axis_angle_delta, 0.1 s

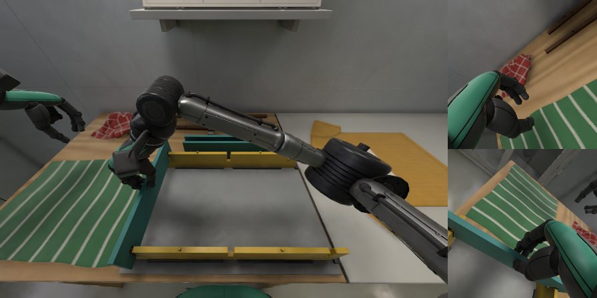R 383 183 894, -2 -6 -100, 3 100 -6, 5, tips 16 36 124, 24 56 126, 6 56 125, -10 43 56, -22 42 51. L 501 405 950, 0 0 -100, -100 1 0, 30, tips 15 -24 125, 24 -69 125, 6 -69 126, -10 -40 66, -21 -39 59. Base. Head 0 31. Camera 193 0 1199, 70 0 -71, 0 -100 0

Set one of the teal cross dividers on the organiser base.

right position: -0.1 -0.1 -0.4; gripper: 0.0; thumb: 0.4 2.0 -0.7; index: -0.2 -1.1 -0.5; middle: -0.1 -0.9 -0.4; ring: 0.0 -0.1 0.0; little: 0.1 0.0 0.0
left position: 0.0 0.0 0.0; gripper: 3.0; thumb: 0.0 0.1 0.0; ring: 0.0 0.0 0.0; little: 0.0 0.0 0.0
base: 0.0 0.0 0.0
head: 0.0 -0.1
